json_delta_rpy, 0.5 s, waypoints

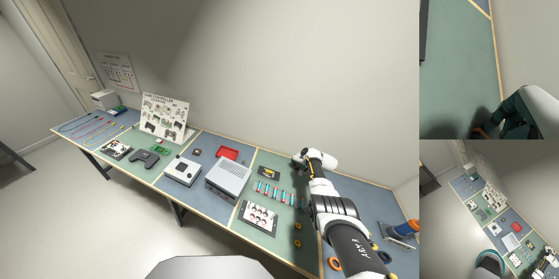R 604 -538 15, 14 -34 -93, 93 38 0, 12, tips 15 27 124, 15 66 126, 7 43 74, -10 40 66, -21 39 60. Base. Camera 87 -6 691, 75 -1 -66, -1 -100 0

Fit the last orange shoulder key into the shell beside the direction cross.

{"arm": {"position": {"x": 0.2, "y": 0.2, "z": -0.1}, "rotation": {"roll": 0.0, "pitch": -0.1, "yaw": 0.0}, "grip": 0.04, "thumb": {"thumb_x": 0.0, "thumb_y": 5.0, "thumb_z": 0.0}, "index": {"index_x": -0.1, "index_y": -6.5, "index_z": 0.1}, "middle": {"middle_x": 0.0, "middle_y": -0.1, "middle_z": 0.0}, "ring": {"ring_x": -0.1, "ring_y": 0.0, "ring_z": -0.5}, "little": {"little_x": 0.2, "little_y": 0.0, "little_z": 0.1}}, "base": {"forward": -0.1, "left": -0.3, "turn_left": 0.0}}
